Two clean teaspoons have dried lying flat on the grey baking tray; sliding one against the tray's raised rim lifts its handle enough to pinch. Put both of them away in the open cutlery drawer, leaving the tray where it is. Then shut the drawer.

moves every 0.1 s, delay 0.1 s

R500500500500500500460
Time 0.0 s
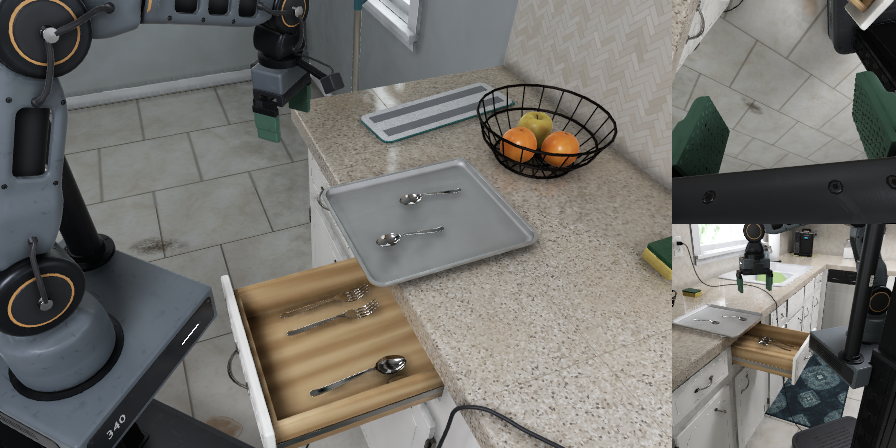C543 R478617438500600499457499410094e421548378

R504503498500498499460
R510508495500495498460
R519516490500491497460
R528523486500486495460
R533527483500483494500
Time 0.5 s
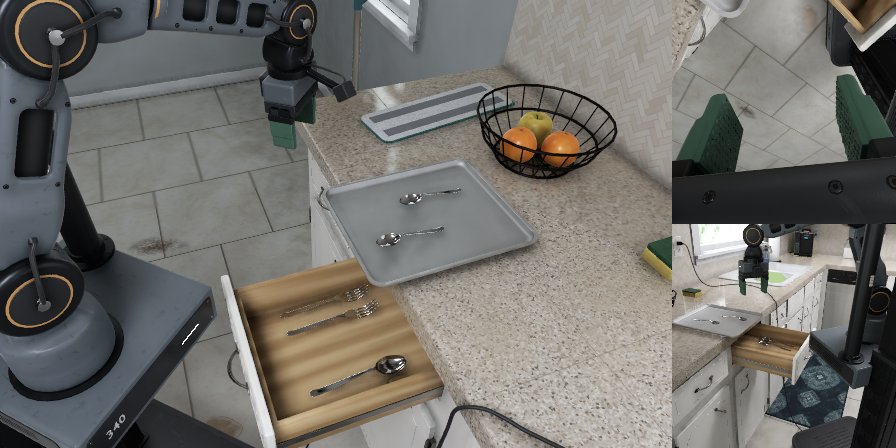C543 R484622435503600500467501406066e422549378

R535529482500482494500
R536529482500482493500
R536530482499482493500
R536530483499481493500
R536529483500481493500
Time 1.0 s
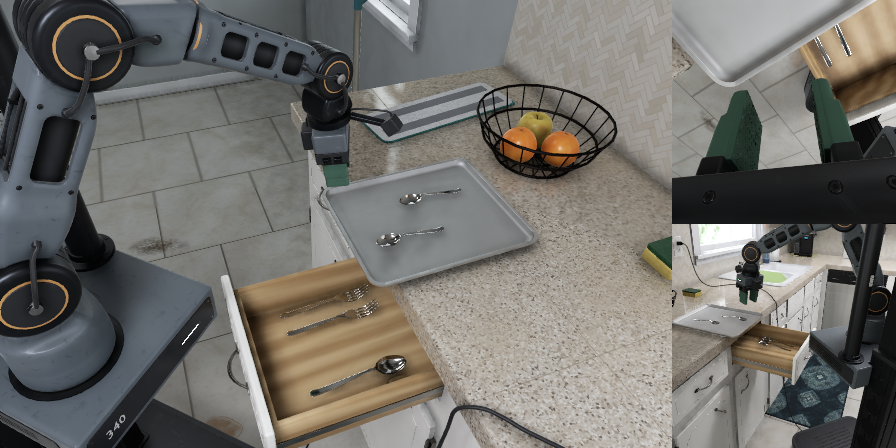C543 R503638426514599502500502400040e431553379

R535529483500482493500
R534528483500483493500
R529524486500485494500
R522517489500489495500
R513509494500494497500
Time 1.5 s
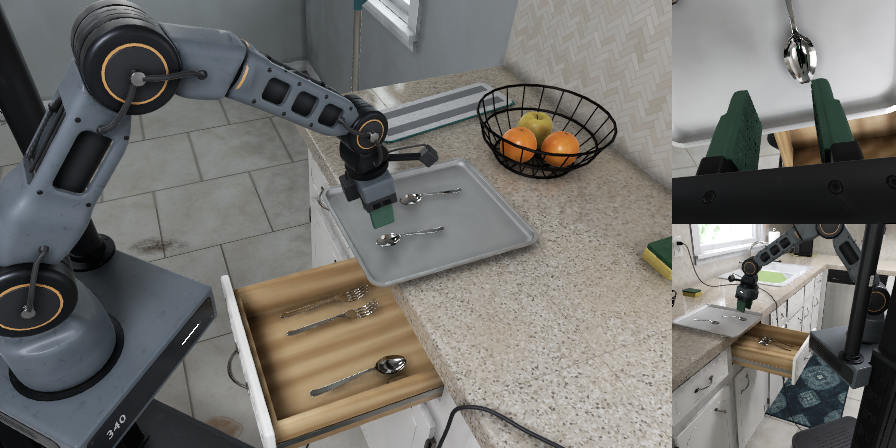C543 R519652417523597508530500405040e443559379

hold
R501500500500499499500
hold
R500500500500500500481
R504502501500500499500
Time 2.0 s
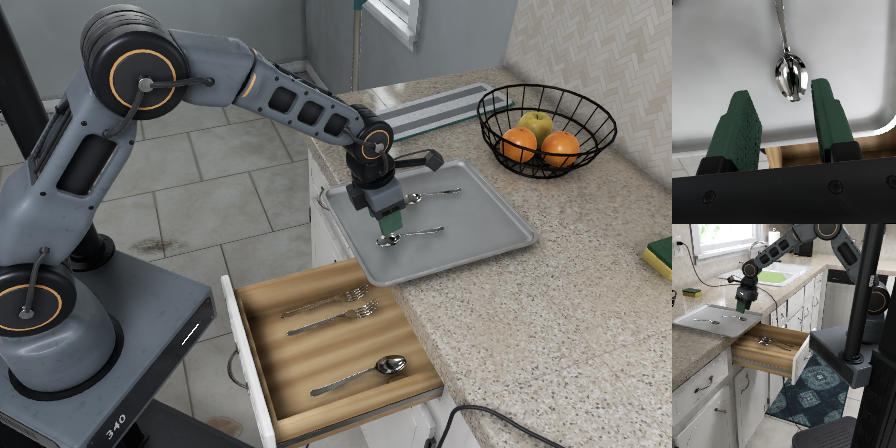C543 R522654416525597509534500406040e445560379

R510504503501500498500
R518508505502499496500
R525511506502499494500
R525514506502499495500
R520515505502499496500
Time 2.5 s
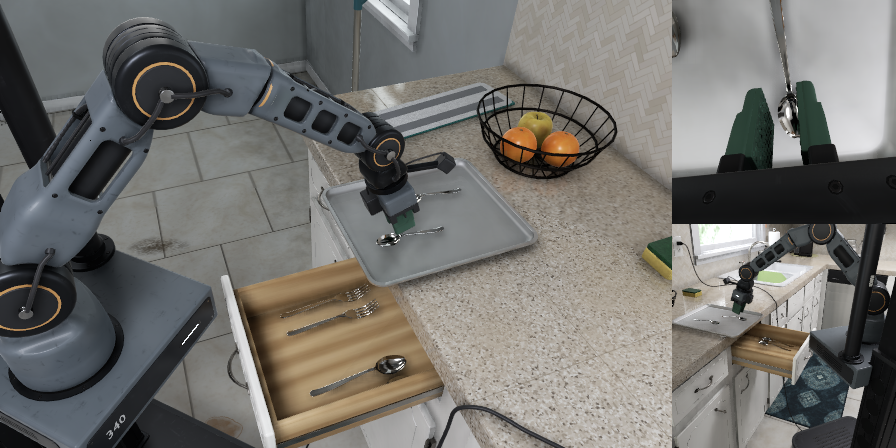C543 R530658419531595511535500406021e449564381

R513515503501500497500
R507514502
R503510501
hold
hold
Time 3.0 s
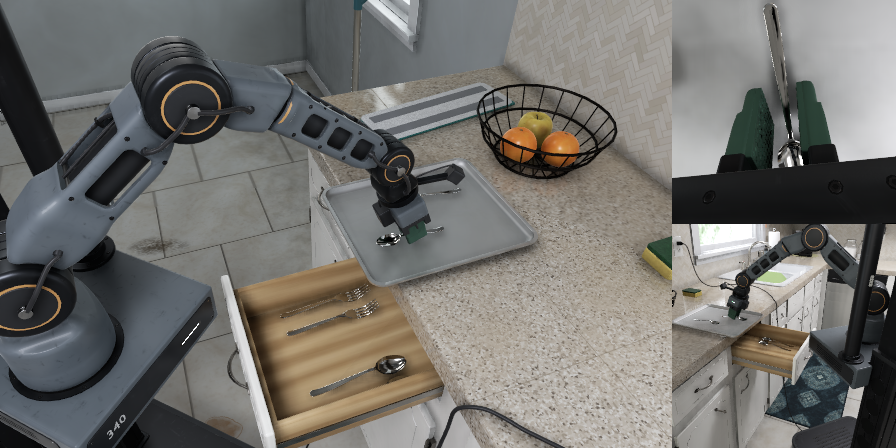C543 R535665420533593512535500407021e454571383

hold
hold
R500500500500500500497
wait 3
R500499500500500500497
hold
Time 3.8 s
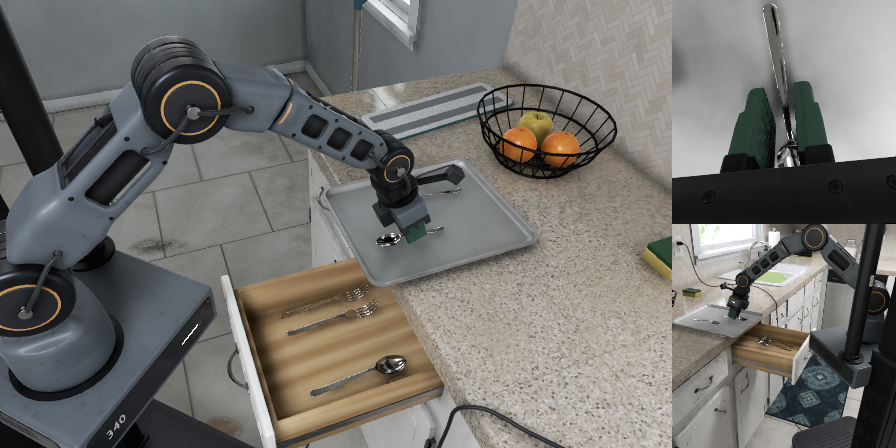C543 R535664420533593512535500406018e454571383

R500500500500500500497
hold
R500500500500500500497
hold
R500500500500500500497
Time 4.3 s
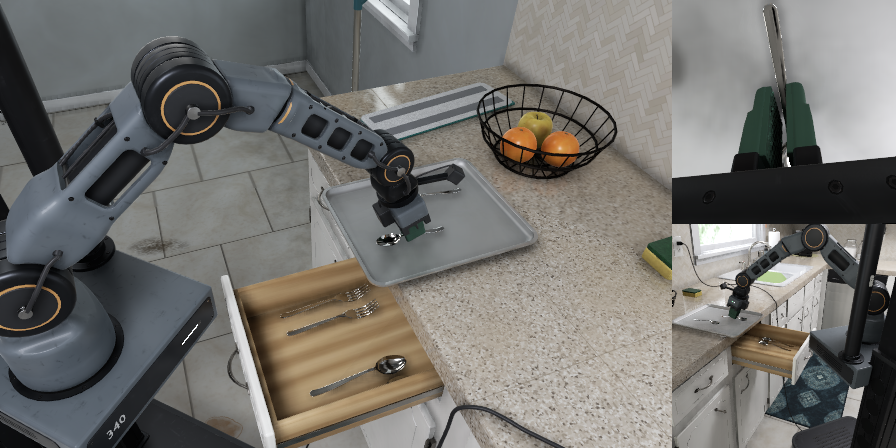C543 R535664420533593512535500406008e454571383

hold
hold
hold
R499498499
R497490498500500500506
R493480495
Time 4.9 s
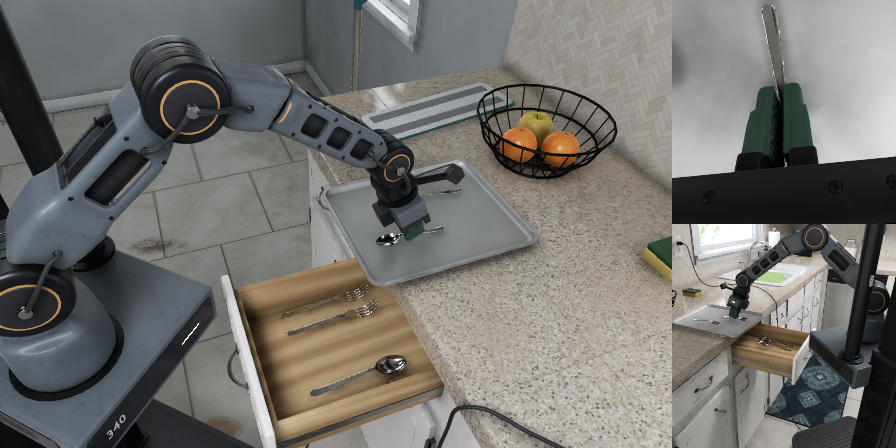C543 R535663420533593512535500406005e454569382

R483473489
R472472481
R461482475
R454494471500501500500
R451500469
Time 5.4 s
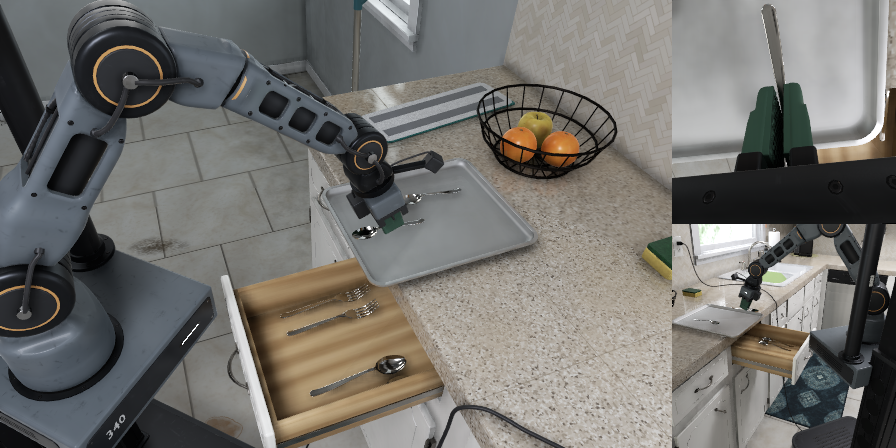C543 R521652411534593513535500406005e443558376

R451501469500501501500
R451502469
R454508470
R461522475500500501500
R473536482
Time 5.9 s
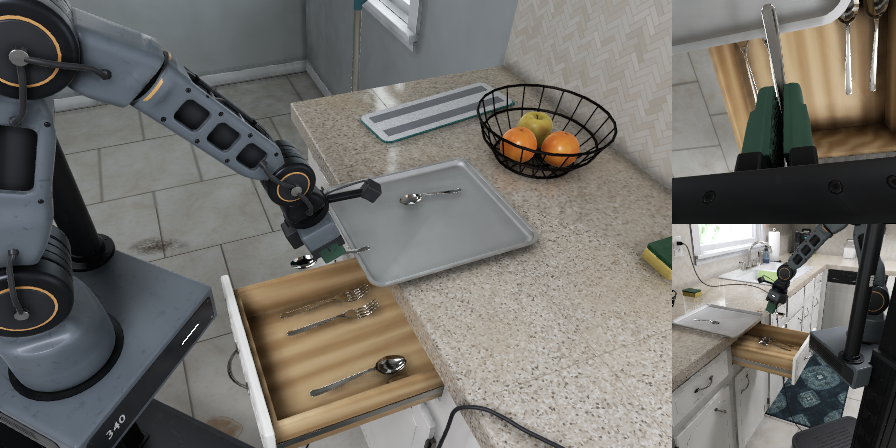C543 R496654395534593513534500406005e425547367

R490548492
R504554500500500500500
R512556504
R515555505
R515554506
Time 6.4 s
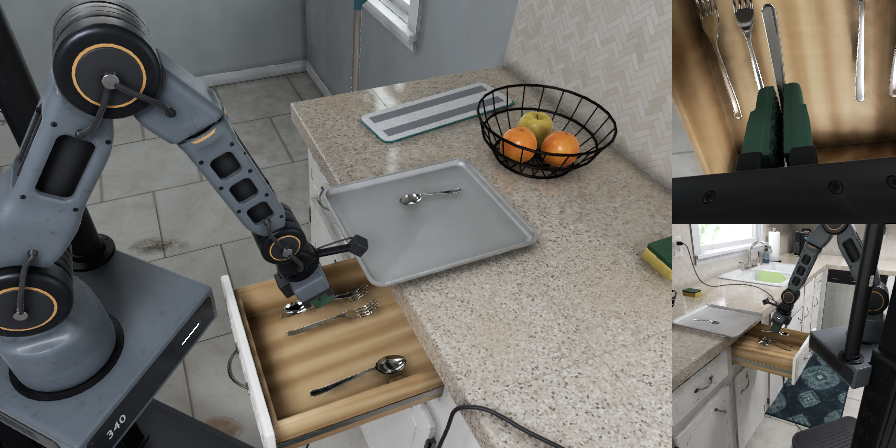C543 R495681393533593513534501406005e441556372

R514553505
R509550503
R504544501
R501533501
R500521501
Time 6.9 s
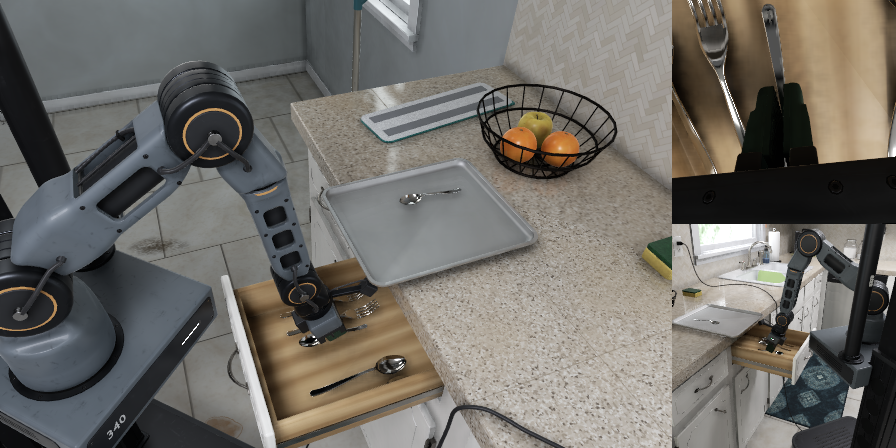C543 R499707395533593513534501406005e461577380

R500509500
hold
hold
R500501500500500500525
hold
hold
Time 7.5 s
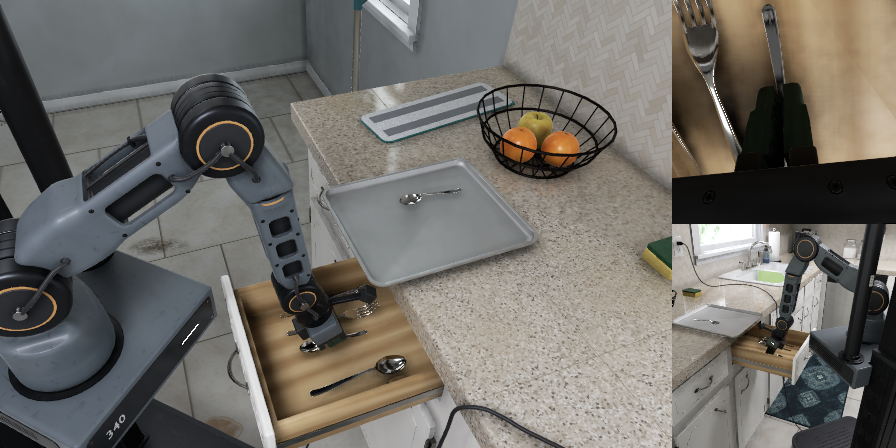C543 R499711395534593513534501406005e464581381

hold
hold
hold
hold
hold
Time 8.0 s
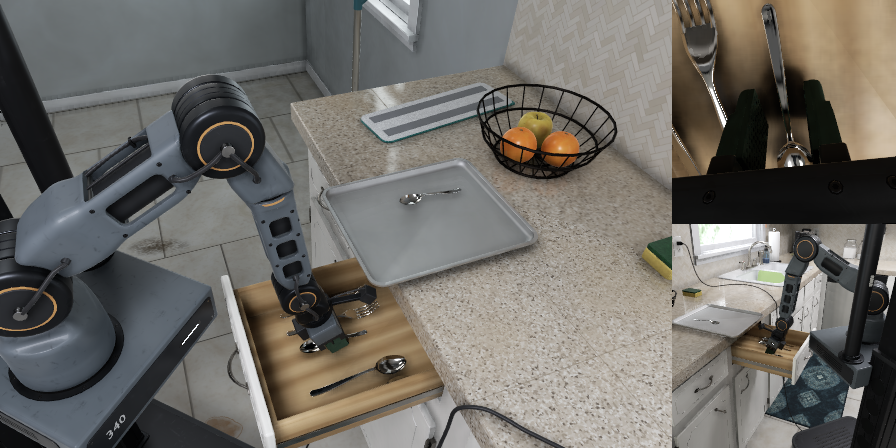C543 R499711395534593513534501406030e464582381

R500498500
R500490500
R499480500
R498466499
R497455499
R493449497
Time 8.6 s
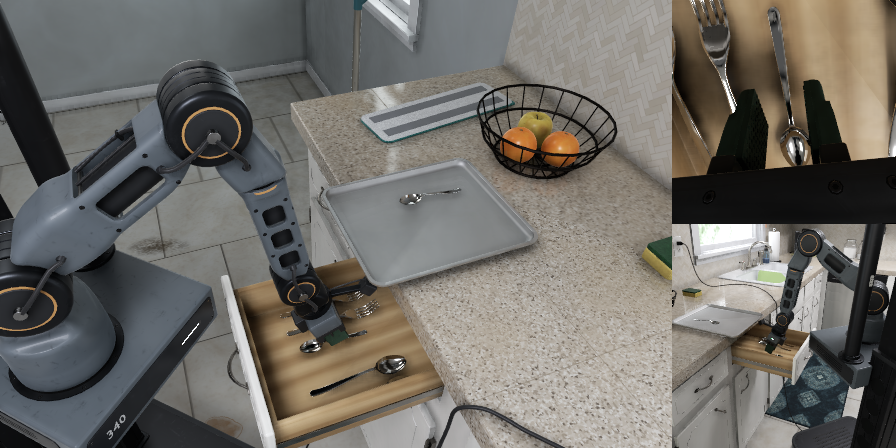C543 R499703395534593513534501406030e459574379

R488448496
R485448495
R485448495
R487448495
R493449499
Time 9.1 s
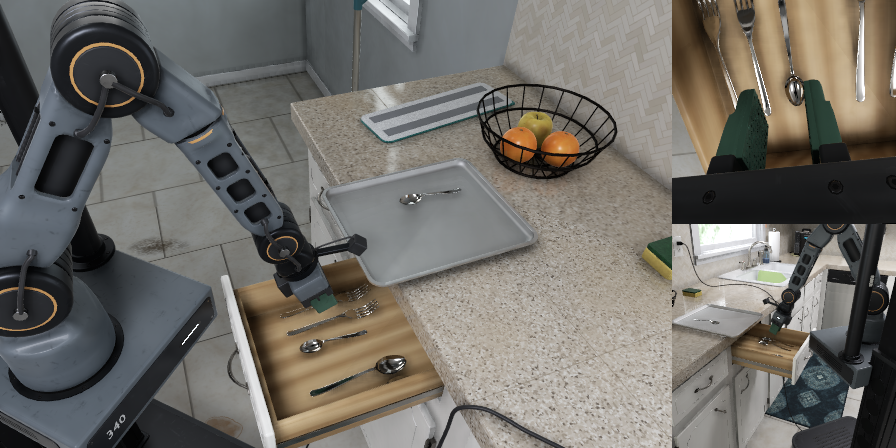C543 R493675393534593513534501406030e438554371

R504455510499500501500
R517464523499500502500
R528480534499500503500
R533493540
R534500542499500502500
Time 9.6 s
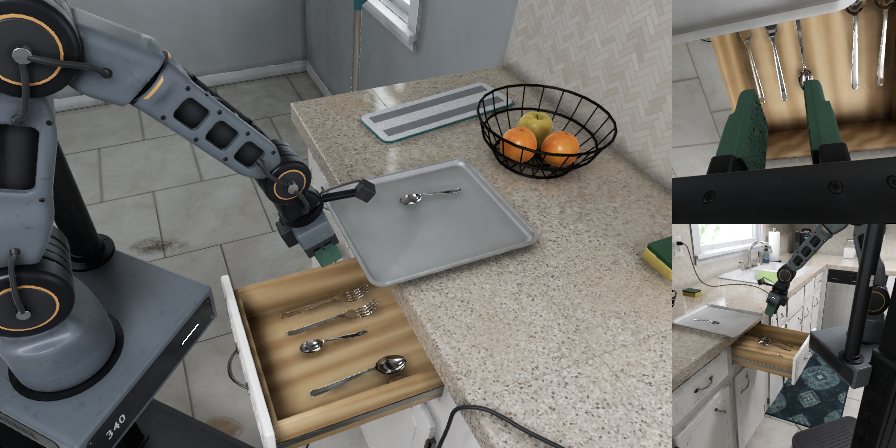C543 R498654400532594512534500406030e426548369

R534500542499499502500
R535501541500499502500
R535501542500500502500
R535501542499500502500
R534501542
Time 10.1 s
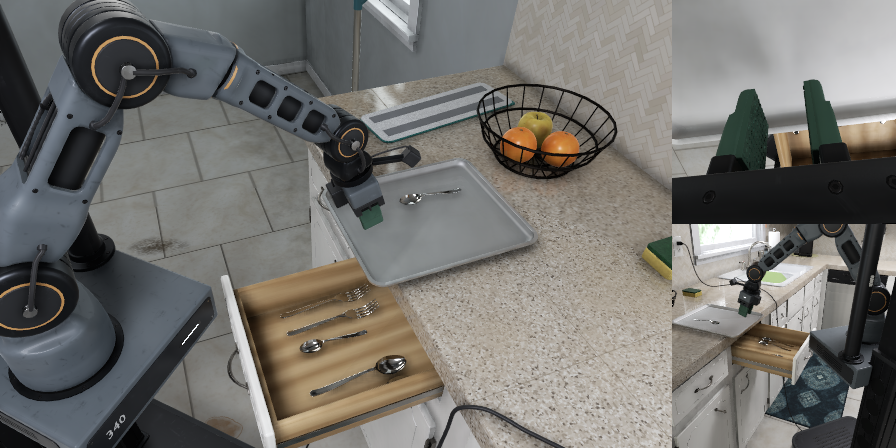C543 R516655423528596510534500406030e442559381

R533502539500499501500
R530502536500499502500
R524501528
R516500519500500500500
R507500509
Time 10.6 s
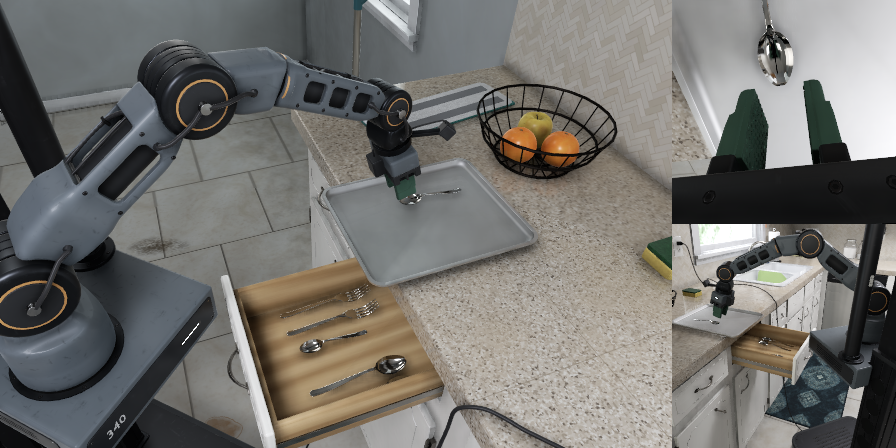C543 R532656442524597509535500406030e454577393

R502500502
hold
hold
hold
R501500500500500500497
R507501502500500499500
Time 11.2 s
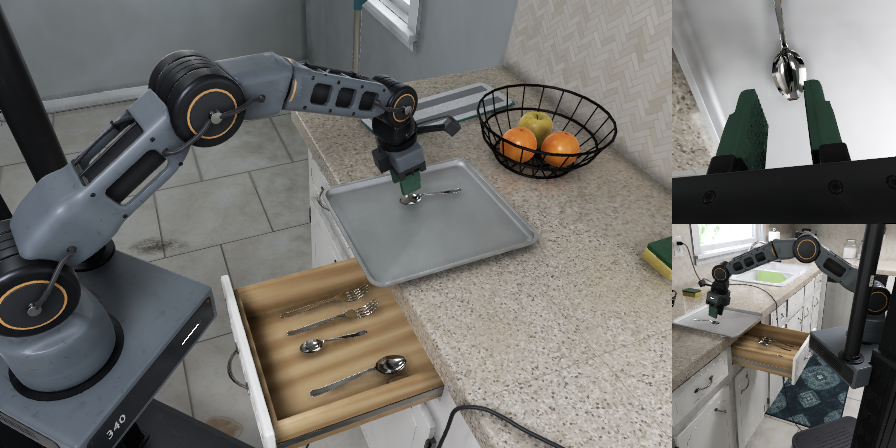C543 R534656445525597509535500406030e455580394

R514504504501500497500
R522506506502500495497
R527508508502500494500
R525512508502500495497
R519515506502500497500
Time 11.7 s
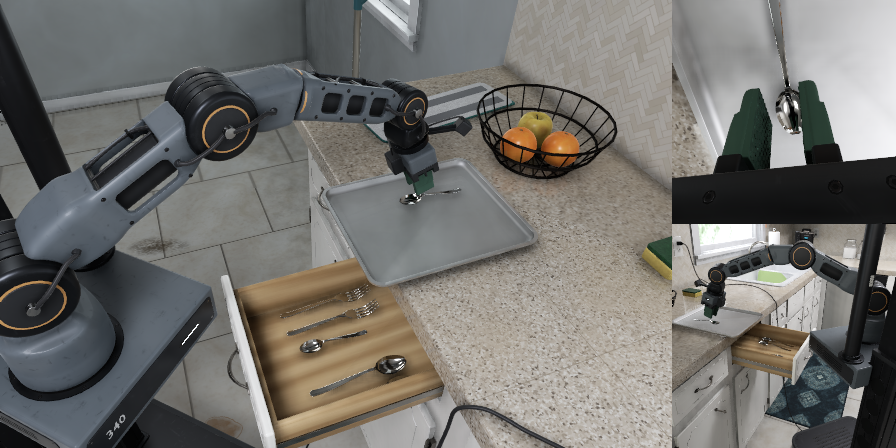C543 R543658447530595511535499406024e459588396

R512514503501500498500
R506512501
R502508501
hold
hold
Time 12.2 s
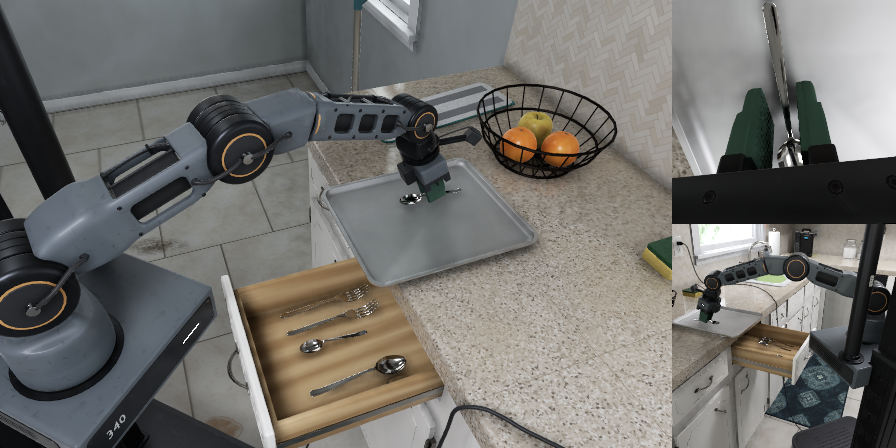C543 R549665449533594512535500406021e463597398

hold
R500500499500500500497
hold
hold
R500499500500500500497
hold
